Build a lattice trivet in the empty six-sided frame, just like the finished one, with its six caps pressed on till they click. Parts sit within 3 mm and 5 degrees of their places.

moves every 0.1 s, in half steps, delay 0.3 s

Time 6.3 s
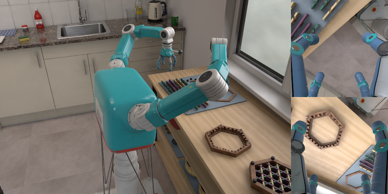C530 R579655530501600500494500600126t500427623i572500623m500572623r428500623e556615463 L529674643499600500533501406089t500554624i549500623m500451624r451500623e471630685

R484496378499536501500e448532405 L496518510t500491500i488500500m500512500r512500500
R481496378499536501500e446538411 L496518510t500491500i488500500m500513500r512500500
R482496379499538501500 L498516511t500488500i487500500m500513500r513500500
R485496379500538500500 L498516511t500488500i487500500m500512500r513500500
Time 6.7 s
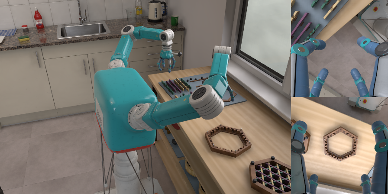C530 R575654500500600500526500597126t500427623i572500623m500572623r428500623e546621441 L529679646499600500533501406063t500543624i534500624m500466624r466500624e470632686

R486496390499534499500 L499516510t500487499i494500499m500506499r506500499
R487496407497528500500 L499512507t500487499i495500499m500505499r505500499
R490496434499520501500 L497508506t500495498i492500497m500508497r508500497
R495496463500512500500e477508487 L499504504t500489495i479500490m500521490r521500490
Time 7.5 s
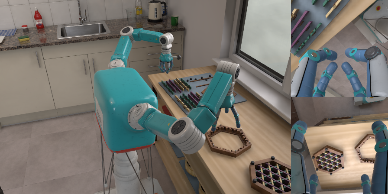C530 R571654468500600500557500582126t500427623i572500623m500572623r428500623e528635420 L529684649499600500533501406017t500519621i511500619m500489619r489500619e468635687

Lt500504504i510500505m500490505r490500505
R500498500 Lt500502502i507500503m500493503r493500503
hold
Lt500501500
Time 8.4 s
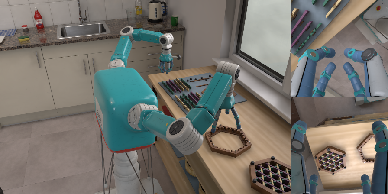C530 R571654467500600500558500582126t500427623i572500623m500572623r428500623e528634420 L528684649499600500533501406025t500520623i519500623m500481623r481500623e468635687

B500500499
B499500494
B497500486
B495500477
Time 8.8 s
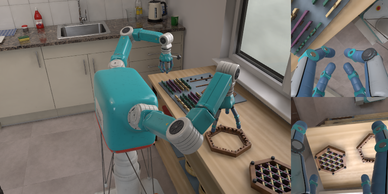C530 R571654467500600500558500582126t500427623i572500623m500572623r428500623e528634420 L528684649499600500533501406025t500520623i519500623m500481623r481500623e468635687

R494496497 L497496497 B493499470
R497496497500502500500 B491498463
L501498499 B490498456
R499498499 B489497447
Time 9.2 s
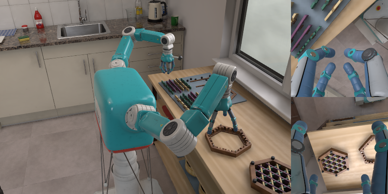C530 R564654461500600500562500578126t500427623i572500623m500572623r428500623e518634416 L531684645499600500528501404025t500520623i519500623m500481623r481500623e473635687

B487496440
B486495433
L499498499 B485493423
B484492415
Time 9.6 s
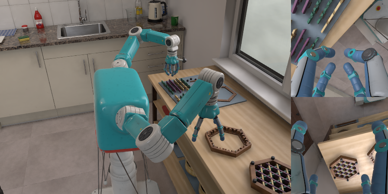C530 R547654449500600500572500569126t500427623i572500623m500572623r428500623e497635410 L538684635499600500516501401025t500520623i519500623m500481623r481500623e486635684

L501498499 B483491407
R497498500 B482490401
B482488395
R499498499 B482487389
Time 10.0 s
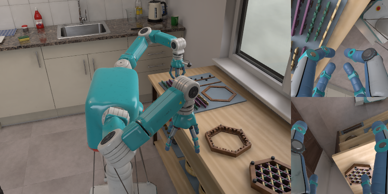C530 R522654435500600500583500555126t500427623i572500623m500572623r428500623e465635406 L546684620499600501498501400025t500520623i519500623m500481623r481500623e503635678

B483485388
B483484385
B484482387
L500498500 B484480387
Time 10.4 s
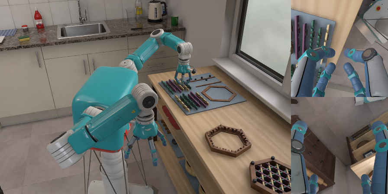C530 R481654424500600500595500532126t500427623i572500623m500572623r428500623e424635409 L553684596499600501472501404025t500520623i519500623m500481623r481500623e524635665

B485479388
B485477392
B485476394
B485474398
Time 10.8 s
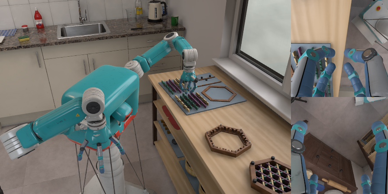C530 R448654422500600500599500511126t500427623i572500623m500572623r428500623e385635422 L555684574500600501453501412025t500520623i519500623m500481623r481500623e543634645

B485472402
B486470405
B488469412
B488467418
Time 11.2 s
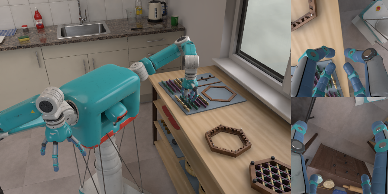C530 R412654428500600500599500487126t500427623i572500623m500572623r428500623e354635441 L552684551500600501433501426025t500520623i519500623m500481623r481500623e557634625

B489466426
B490465434
L499498501 B491463442
B492462455
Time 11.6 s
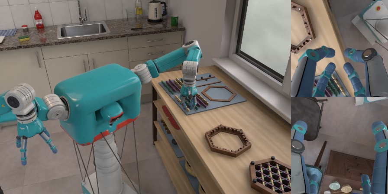C530 R393654435500600500596500473126t500427623i572500623m500572623r428500623e334635459 L549684537500600501423501436025t500520623i519500623m500481623r481500623e564634607

B494461464
B496460477
R500498497 L500498500
R503496500 L502498504
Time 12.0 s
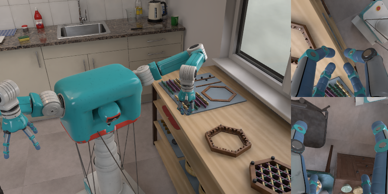C530 R376654442500600500592500461126t500427623i572500623m500572623r428500623e322635472 L544684523500600501416501446025t500520623i519500623m500481623r481500623e568634592

hold
hold
hold
hold
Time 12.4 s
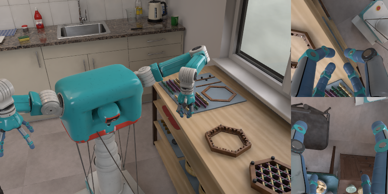C530 R376654442500600500592500460126t500427623i572500623m500572623r428500623e321634474 L544684522500600501415501447025t500520623i519500623m500481623r481500623e569634590

hold
hold
hold
B501500502
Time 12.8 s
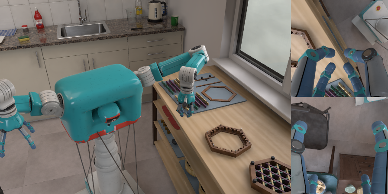C530 R377654442500600500592500461126t500427623i572500623m500572623r428500623e321635473 L544684523500600501416501446025t500520623i519500623m500481623r481500623e569634591

B503500508
B504500510
B507500522
R497496503 L496494504 B512500542
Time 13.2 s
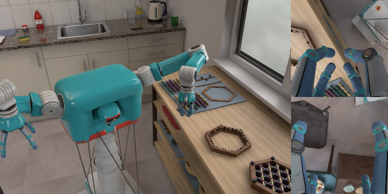C530 R380654439500600500593500463126t500427623i572500623m500572623r428500623e324635470 L546684524500600501417500445025t500520623i519500623m500481623r481500623e569634592

L503498503 B516502557
B520502567
R500498500 L499498501 B524504572
B527506575
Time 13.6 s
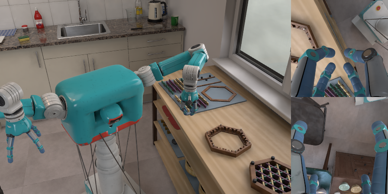C530 R393654431500600500596500470126t500427623i572500623m500572623r428500623e335634457 L552684529500600501421501438025t500520623i519500623m500481623r481500623e569634599

L504500501 B529508576
B530510573
R499498501 B532513564
B532515558
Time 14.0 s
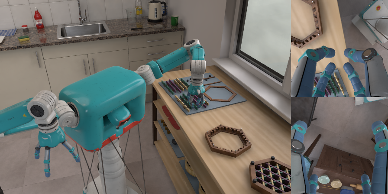C530 R438654414500600500600500498126t500427623i572500623m500572623r428500623e369634426 L563684552500600501442501419025t500520623i519500623m500481623r481500623e562635621

B531516557
B531518554
B529520549
B526522544
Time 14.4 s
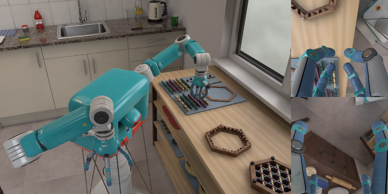C530 R481654408500600500598500521126t500427623i572500623m500572623r428500623e412634403 L570684571500600501462501408025t500520623i519500623m500481623r481500623e552635639

B523523536
B520525528
R497498500 L500498500 B516527520
B512528510
